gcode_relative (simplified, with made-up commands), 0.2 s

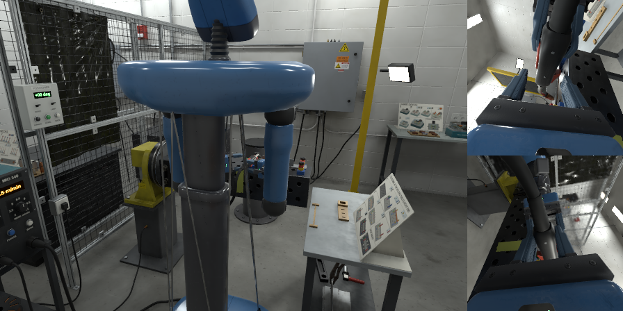R 473 12 252, 40 91 -6, 0 7 100, 39. L 532 42 250, 42 -90 9, -1 -10 -99, 68. Base. Camera -937 -372 791, 90 29 -31, 31 -95 1

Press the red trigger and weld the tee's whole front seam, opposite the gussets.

T1 G91 G1 X1.5 Y-0.6 Z-1.0 A0.0 B0.0 C0.0 S29.0
T2 G91 G1 X8.3 Y-15.4 Z0.1 A0.2 B-0.3 C-0.2 S67.7
